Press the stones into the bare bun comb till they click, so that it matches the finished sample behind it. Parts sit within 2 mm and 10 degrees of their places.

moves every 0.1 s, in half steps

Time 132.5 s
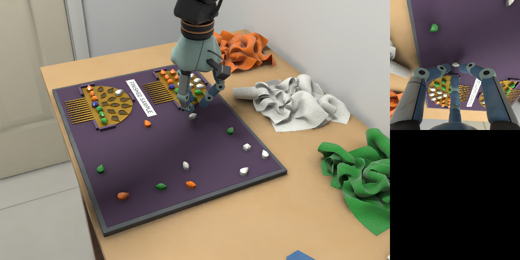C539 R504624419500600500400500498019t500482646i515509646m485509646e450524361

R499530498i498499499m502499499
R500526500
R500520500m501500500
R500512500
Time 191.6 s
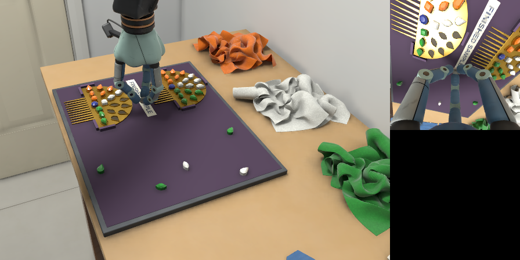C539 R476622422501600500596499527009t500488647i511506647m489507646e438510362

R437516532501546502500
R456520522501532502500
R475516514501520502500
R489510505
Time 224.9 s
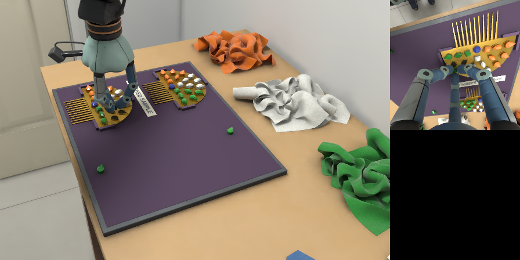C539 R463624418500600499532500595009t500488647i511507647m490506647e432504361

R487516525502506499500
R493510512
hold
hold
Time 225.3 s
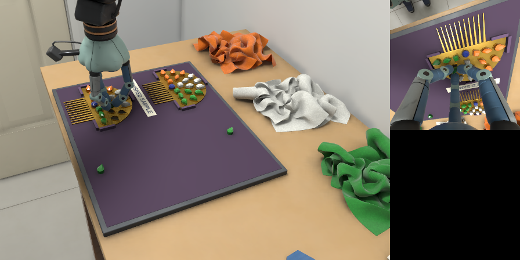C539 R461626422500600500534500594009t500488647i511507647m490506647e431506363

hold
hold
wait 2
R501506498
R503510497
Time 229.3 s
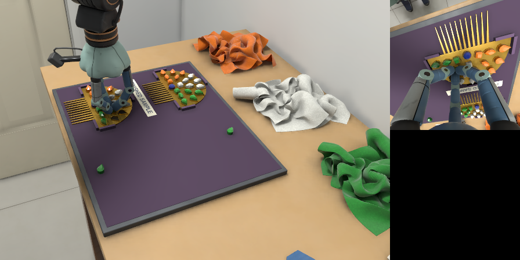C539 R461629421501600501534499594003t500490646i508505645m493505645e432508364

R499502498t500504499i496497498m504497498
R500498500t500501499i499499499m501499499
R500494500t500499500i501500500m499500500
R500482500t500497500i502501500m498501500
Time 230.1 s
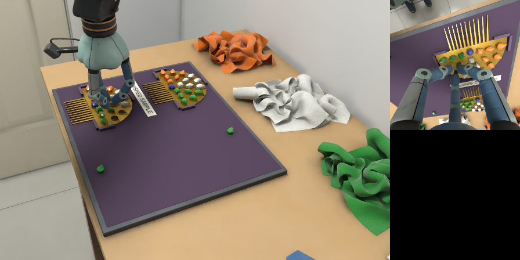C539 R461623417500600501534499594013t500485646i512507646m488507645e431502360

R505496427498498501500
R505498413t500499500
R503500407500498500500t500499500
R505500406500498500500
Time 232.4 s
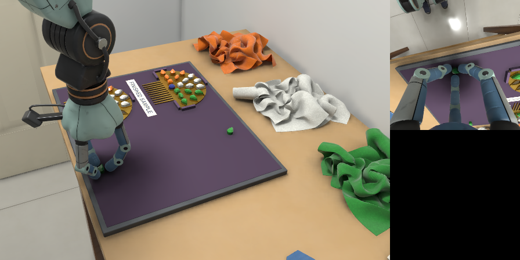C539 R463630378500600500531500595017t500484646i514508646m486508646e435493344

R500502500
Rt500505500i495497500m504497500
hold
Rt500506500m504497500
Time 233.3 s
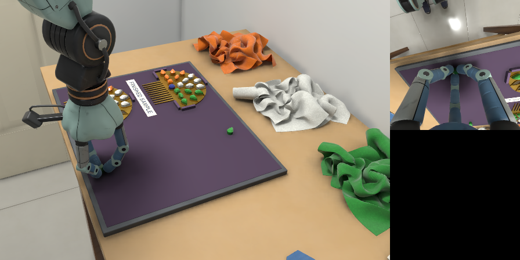C539 R463630378500600500531500595009t500488647i511506647m489506647e435493344

hold
hold
R500494500
R500486500
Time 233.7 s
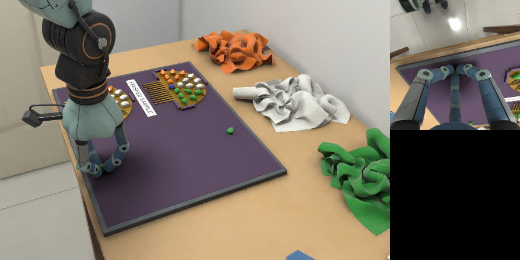C539 R463630378500600500531500595009t500488647i511506647m489506646e435493343

R501478502500504500500
R500472508500512500500
R501470516500520500500
R501474525500530500500
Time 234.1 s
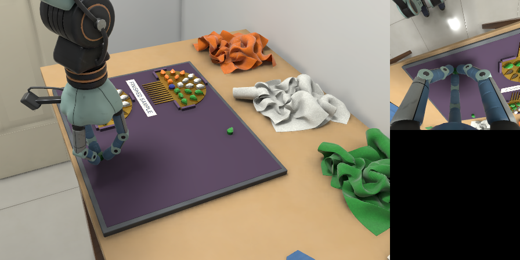C539 R463623380500600500541500591009t500488647i511506647m489507646e432490341

R503486537500544500500
R505496549500558500500
R505500557500568500500
R506502559500574500500
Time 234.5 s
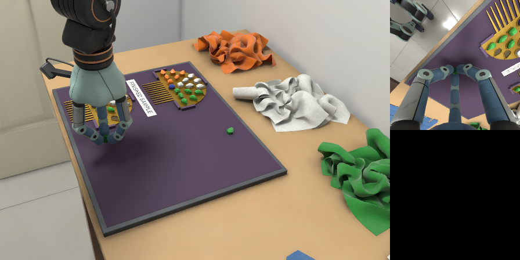C539 R464622391500600500578500563009t500488647i511506647m489507646e432492345

R504500561500576500500
R504500561502576499500
R504502561502576499500
R506500561500576500500
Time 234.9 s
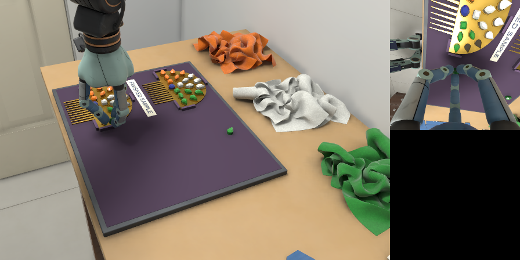C539 R465622405500600500600500510009t500488647i511506647m489507646e432497352

R504500561500576500500
R504502560502574499500
R504510553502566499500
R505516544500556500500
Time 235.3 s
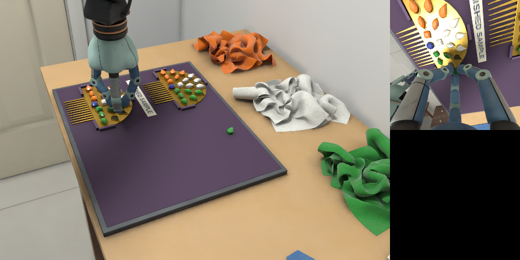C539 R466623417500600500591500458009t500488646i511506647m489507646e433503359

R503518530500536500500
R501516518502522499500
R500510508
hold
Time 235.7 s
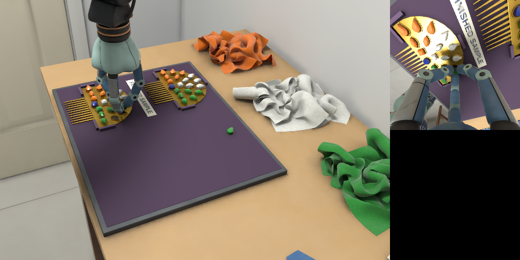C539 R466626421500600500584500445009t500488646i511506647m489507646e434508363

hold
hold
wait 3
R500504500500502500500
R498508501
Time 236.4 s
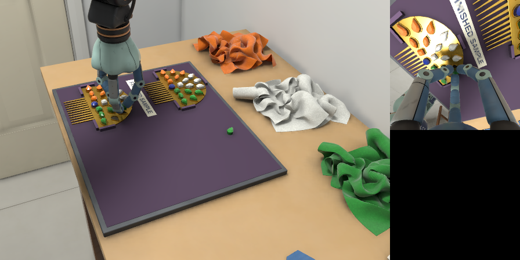C539 R466627421500600500584500445009t500488646i511506647m489507646e434508363

R498510501
R500508500
R500506500
R500506500t500501499i497499498m502499499
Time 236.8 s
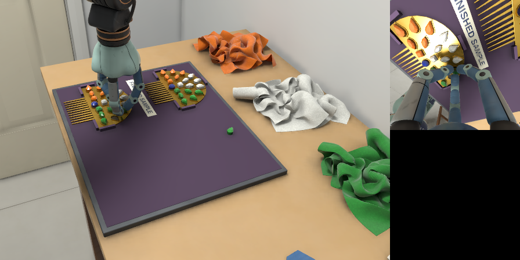C539 R466628421500600500584500445009t500488646i511506647m489507646e434508363

Rt500501500i499500500m501500500
Rt500499500i501500500m499501500
Rt500497500i502501500m497501500
Rm498501500
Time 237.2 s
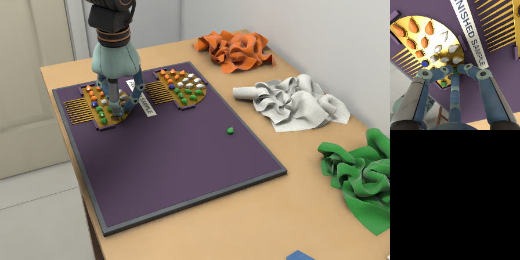C539 R466629421500600500584500445012t500487646i512507647m487507646e434509364

hold
hold
hold
R500490500
R500482500t500503501i495497500m504498500
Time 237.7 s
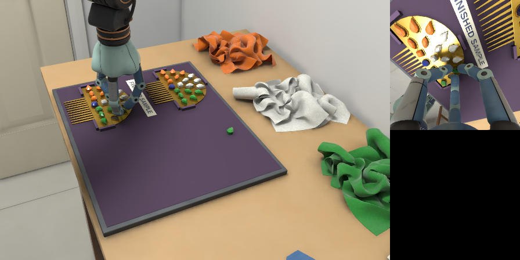C539 R466627421500600500584500445014t500485646i513507647m486508647e434508363

R500486500
R502494499t500505500i495497500m505497500
Rt500506500i495497500m505497500
Rt500501500i500500499m502499500
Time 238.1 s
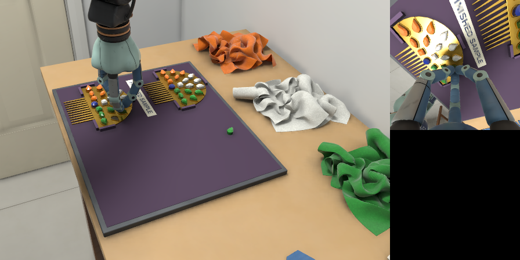C539 R466626421500600500584500445002t500491647i507504647m492505647e434507363

R500502500
R500506500i501501499
R500510500
R500514500
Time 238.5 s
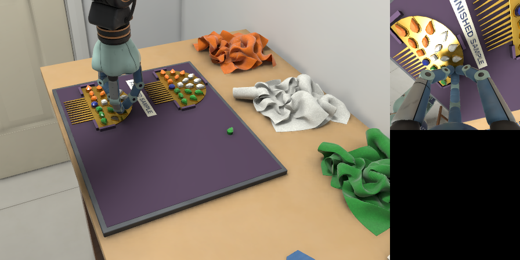C539 R466628421500600500584500445003t500490647i508505646m492505647e434508363

R500514500
R500516500
R500520500i501500501
R499522498
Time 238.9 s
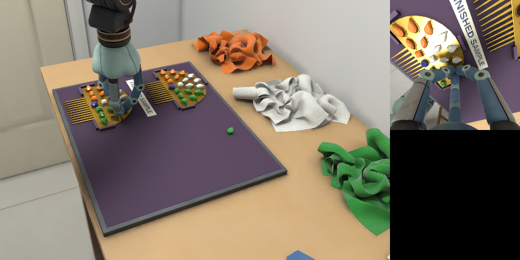C539 R467629421500600501584500445003t500490646i508505646m492505646e434509364

R499524498
R499526498
hold
R499526498m499501501
hold
Ri501501502
R499524498t500500501
R499514498
R499502498t500495501i506503502m495503502
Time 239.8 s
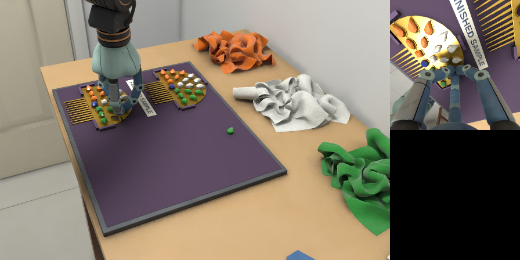C539 R466628421500600501584500445004t500490647i509505647m491505646e434509364

R499498498t500494500i506503501m495504501
R500494500t500494500i506504501m495503501
R500482500i502501500m499501500
R502472499t500497500i502501499m497501499
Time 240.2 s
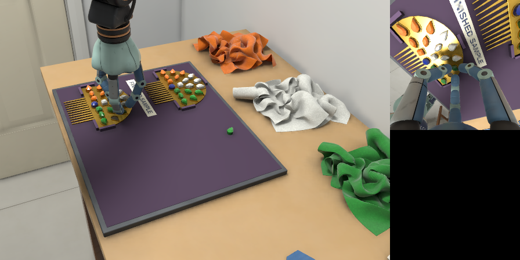C539 R467626420500600500584500445016t500484647i514508648m486508647e434508363

R514472498500488500500m498501499
R529478493500474500500
R549488489500460500500
R564496484500448500500
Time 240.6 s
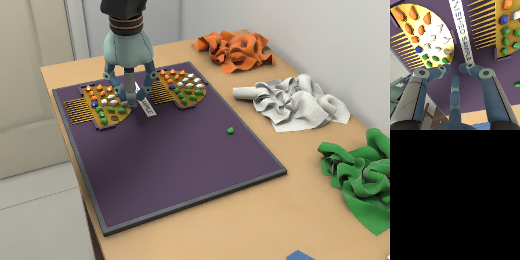C539 R475622419500600500594500466020t500482647i515509647m485509646e436506360

R576502481500438500500
R581502479499432498500
R584500481499432498500
R584500481500430500500
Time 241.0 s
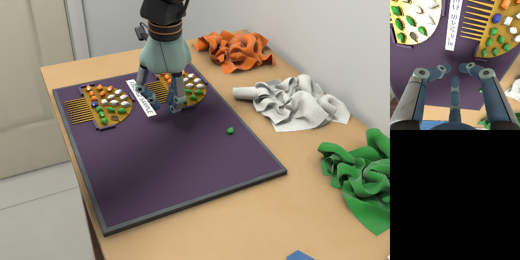C539 R493622414500600500599500516020t500482647i515509647m485509646e443512359

R584502481500430500500
R582502481499430498500
R581500479499430498500
R580500480500432500500
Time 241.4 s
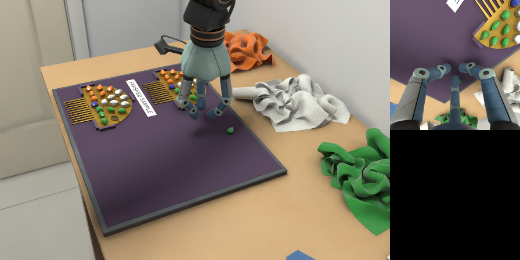C539 R511622410500600500577500564020t500482647i515509647m485509646e452520357

R574502482500440500500
R560504486499450498500
R541504492501464498500
R524502495502480499500
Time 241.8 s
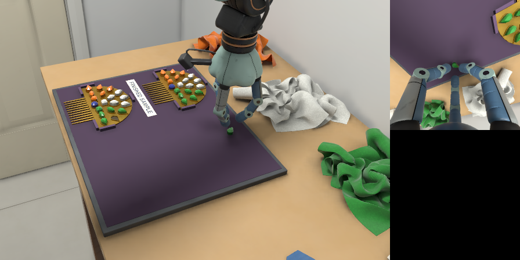C539 R522622407500600500551500586020t500482647i515509647m485509646e458530356

R510500497500490500500
hold
hold
hold
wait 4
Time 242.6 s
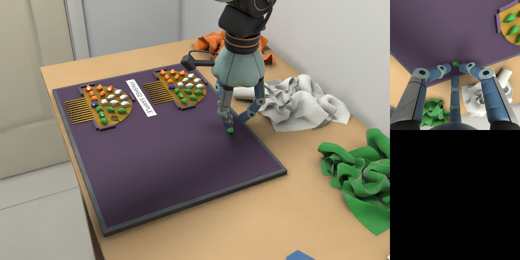C539 R523622407500600500549500587020t500482647i515509647m485509646e459531356

R498516501500496500500t500503499i496498499m503498499
R498530501500494500500
R498532501500496500500t500502499i497499499m502499499
R498526501500498500500t500499501i501501501m499500501
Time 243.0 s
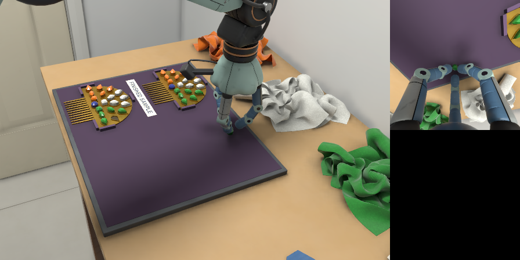C539 R523627407500600500547500589014t500485646i512507646m487508646e459533356

R500518500t500499501i502501501
R500510500
R500506500
R500502500
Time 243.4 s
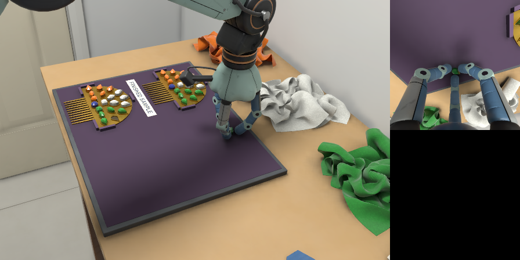C539 R523630407500600500546500589017t500484647i514508647m485508647e460534357

Rt500505500i495497500m505498500
hold
Rt500506500m505497500
Rt500502499i498499499m501499499
Rt500502499i496498498m504498498
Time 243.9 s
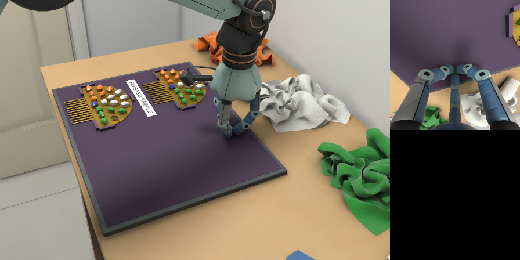C539 R523630407500600500546500589010t500488647i511506647m488507647e460534357

Rt500502498
hold
Rm503498498
hold
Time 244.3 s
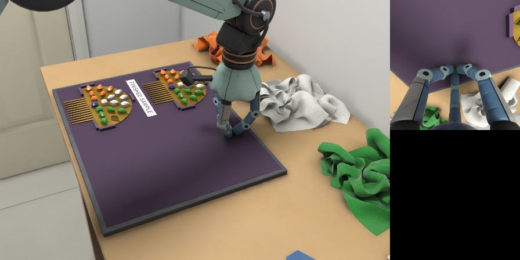C539 R523630407500600500546500589009t500488646i511506647m489507647e460534357

hold
R500494500
R500486500
R496478501500506500500
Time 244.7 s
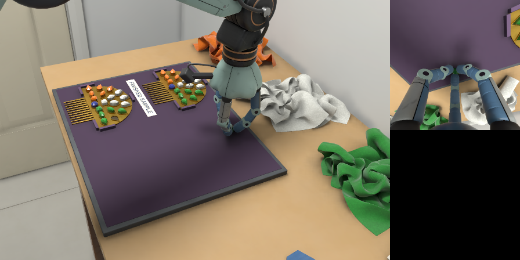C539 R522628407500600500547500588009t500488646i511506647m488507647e460534356

R490472501500512500500
R480470502500520500500
R468474506500528500500
R450486509500542500500
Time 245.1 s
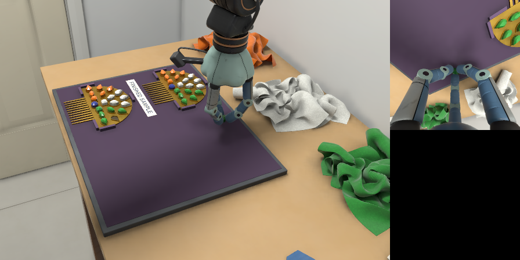C539 R517622408500600500562500578009t500488646i511506647m488506647e457527356

R434496510500558500500
R422498511498566501500
R416498511498572501500
R414500512501574502500
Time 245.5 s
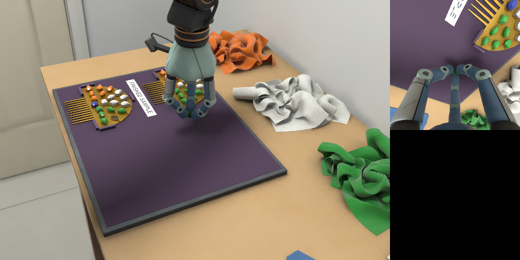C539 R500622410500600500593500537009t500488646i511506647m488506647e449516357

R414500512501574502500
R416500511500574500500
R416500511500574500500
R414498512501574502500
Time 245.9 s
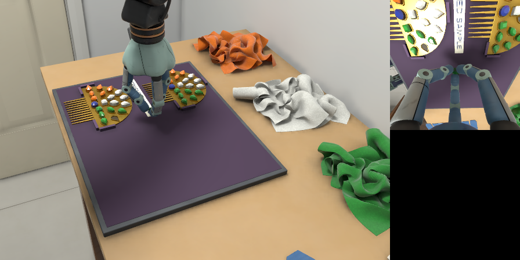C539 R481622413501600500598499482009t500488646i511506647m488506647e440507357

R418500513501572502500
R426508510499566502500
R438516509499554502500
R458520507500538500500
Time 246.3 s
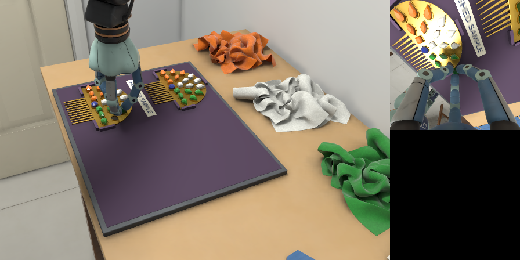C539 R466624415500600500581500441009t500488646i511506647m488506647e434504359

R476518503500522500500
R488510502501510502500
hold
R500500500500500500500
hold
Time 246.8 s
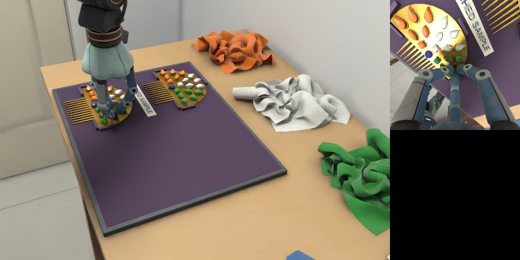C539 R463626415500600500576500435009t500488646i511506647m488506647e433504360

hold
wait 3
R500504500
R501510502
R501510502i497497498m503499499
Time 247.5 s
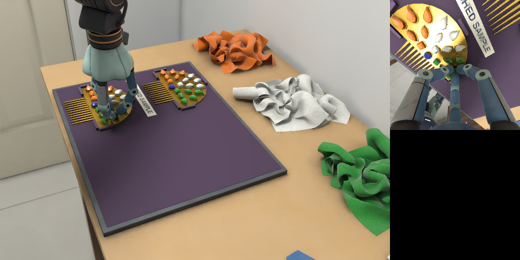C539 R463628416500600500576500435009t500488646i511506647m488506647e433505361

R500508500
R500506500
R500506500t500501499i497498498m502499499
Rt500501500i499500500m501500500
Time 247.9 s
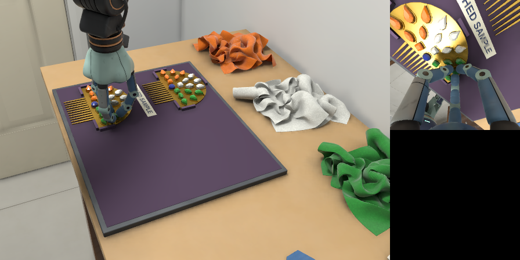C539 R463629416500600500576500435009t500487646i511505647m489507647e433506361

Rt500499500i501501500m499500500
Rt500497500i502502500m498501500
Rt500498500
hold
Ri502501500
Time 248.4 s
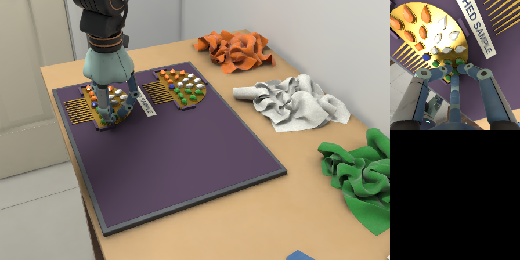C539 R463629416500600500576500435014t500485647i512507647m487508647e433506361

hold
hold
R500490500
R500482500t500505500i495498500m505497500
R499486498
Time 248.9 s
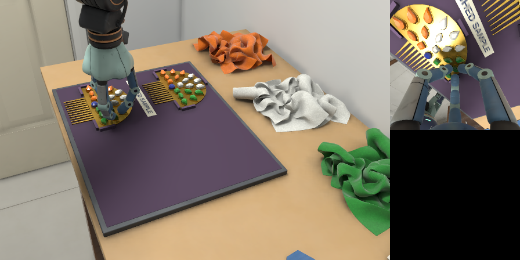C539 R463627416500600500576500435014t500486647i513508647m487507647e433504361

Rt500505500i495497500m505497500
Rt500505500i495497500m505497500
Rt500501500i499499500m501500500
R500502500t500499500
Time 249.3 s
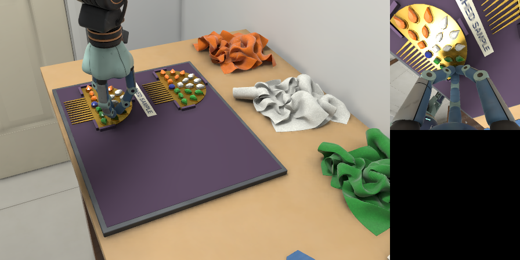C539 R463626415500600500576500435002t500491647i508505647m492505647e433504360

R500506500
R500510500
R500512500
R500514500
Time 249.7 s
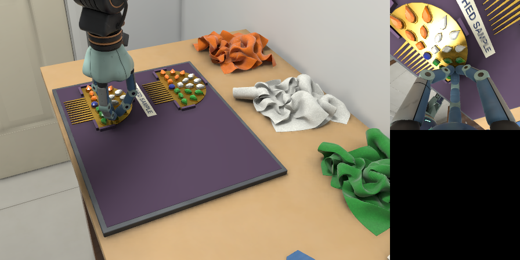C539 R463628415500600500576500435003t500490647i508505647m492505647e433505361

R500518500
R500520500
R500522500
R500524500
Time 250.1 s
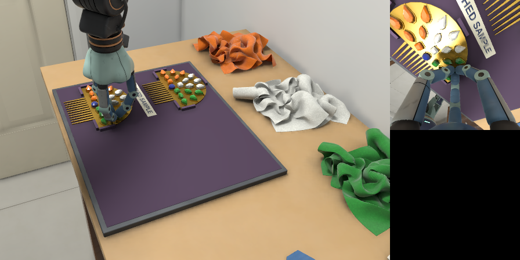C539 R464629416500600500576500435003t500490646i508505646m491505646e433506361

R500526500
R499526498
Rm500499501
hold
R500526500
R500524500t500500501
R500514500
R500502500t500495502i506503502m496502501
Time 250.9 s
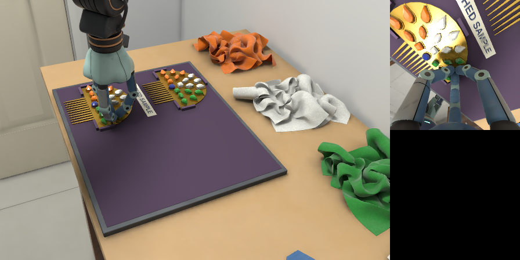C539 R464629416500600500576500435004t500490646i508505646m491505646e433506361

R500498500t500494501
R500494500t500493501i506503501m495503500
R499482498t500497500i501501500
R498472501t500496499i503502499m496502500
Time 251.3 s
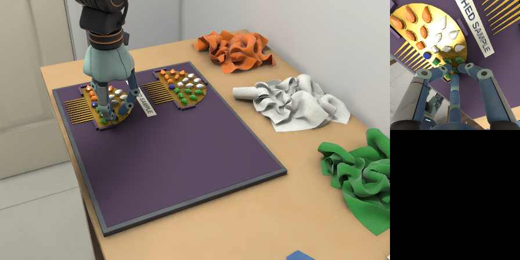C539 R464627415500600500576500435016t500484648i514508648m487508647e433504360

R494472514t500486499i512507499m487508500
R490478530t500475499i523513499m478513500
R484488549t500467500i530518500m470517500
R477498561t500463500i534520500m467519500
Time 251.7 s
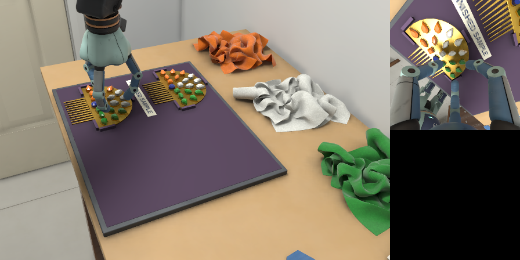C539 R461622421500600500576500435061t500460647i533519647m467519647e431504362

R472502573t500462499i535520499m465520499
R472500580t500469499i528516499m472516499
R470500580t500483499
R472502578
